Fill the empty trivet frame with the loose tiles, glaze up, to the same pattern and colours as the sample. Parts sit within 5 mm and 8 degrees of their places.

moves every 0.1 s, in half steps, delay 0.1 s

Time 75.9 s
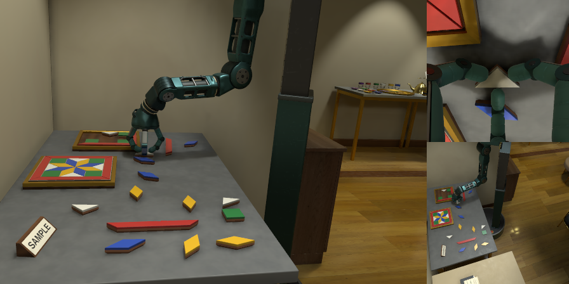C515 R449601570500600500592500462026t500479636i518511637m481511636e523530591

R500500500t500502500i496498500m504498500
Rt500504501
Rt500505500i497498500m504498500
Rt500500499i499499499m501499500
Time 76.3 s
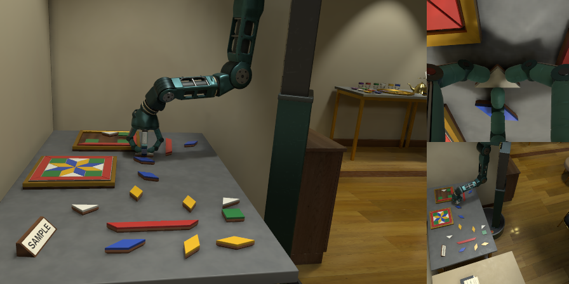C515 R449601570500600500592500462022t500480637i517510638m483510637e523530591

Rt500502498i495497497m504498497
Rt500505496i492495494m508496494
R500496502
R500488502i491495494m508495495
R498478500
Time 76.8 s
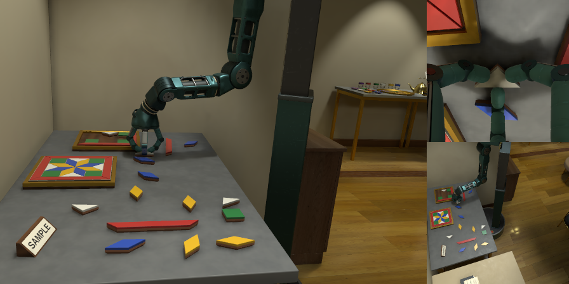C515 R449599570500600500592500462022t500480636i516509637m483510636e524530591

R498472500
R486470503t500506496i490495493
R471472509500498500500
R450478524500496500500m509495494
